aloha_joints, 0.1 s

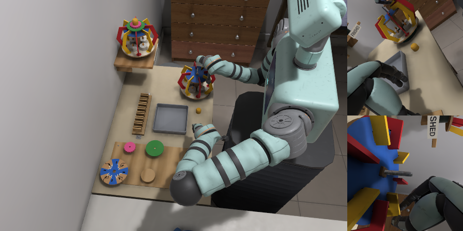R joints 3 13 -18 127 4 -135 61, 344 -328 147, -21 -63 -75, 91 -40 7, 5, tips 12 25 104, 13 51 105, 5 35 57. L joints 67 55 -103 132 29 -50 75, 290 77 91, 0 0 -100, -50 87 0, 65, tips 13 0 105, 18 -78 106, 4 -78 105. Torso joints 315. Base. Camera 243 674 1082, 15 -56 -81, -97 -25 0
[1.168, 0.956, -1.799, 2.302, 0.512, -0.865, 1.312, 0.81, 0.013, 0.000, 0.105, 0.018, -0.078, 0.106, 0.004, -0.078, 0.105, 0.045, 0.223, -0.316, 2.210, 0.068, -2.356, 1.067, 0.06, 0.012, 0.025, 0.104, 0.013, 0.051, 0.105, 0.005, 0.035, 0.057, 0.315, 0.000, 0.000, 0.000]

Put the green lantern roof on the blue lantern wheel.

[1.168, 0.956, -1.798, 2.303, 0.512, -0.866, 1.312, 0.81, 0.013, 0.000, 0.105, 0.018, -0.078, 0.106, 0.004, -0.078, 0.105, 0.061, 0.211, -0.303, 2.237, 0.084, -2.394, 1.050, 0.07, 0.013, 0.025, 0.104, 0.013, 0.052, 0.106, 0.005, 0.036, 0.060, 0.315, 0.000, 0.000, 0.000]
